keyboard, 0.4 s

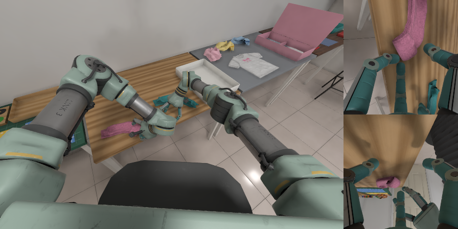R -31 587 453, -48 82 -32, 13 -29 -95, 89, tips 0 -53 147, 46 26 146, -46 26 147. L -158 582 348, -56 76 34, -65 -65 39, 35, tips 0 54 146, 10 -6 146, -10 -6 146. Base. Head 3 52. Camera 1424, 0 79 62, 100 0 0

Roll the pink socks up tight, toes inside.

L> d2 f1 s1 j1
